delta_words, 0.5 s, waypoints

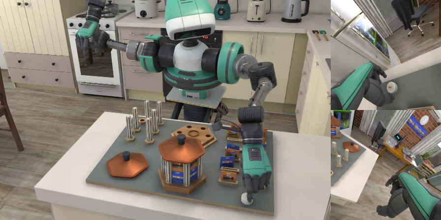R -337 431 1361, 0 100 1, -43 1 -90, 40, tips 15 9 124, 15 85 125, 6 44 74, -10 40 66, -21 39 60. L 220 657 721, 1 100 0, 3 -1 100, 32, tips 15 -14 125, 15 -79 126, 6 -44 74, -10 -40 66, -21 -39 60. Base. Camera 718, -1 47 88, 100 3 0

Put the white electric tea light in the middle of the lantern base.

R right 1 down 1 tipaway 0 open 1t500500500i501500500m500500500r500499500l500500500 L right 4 down 26 away 2 tipaway 0 close 14t500490500i500510500m500500500r500500499l500500501 B500500500
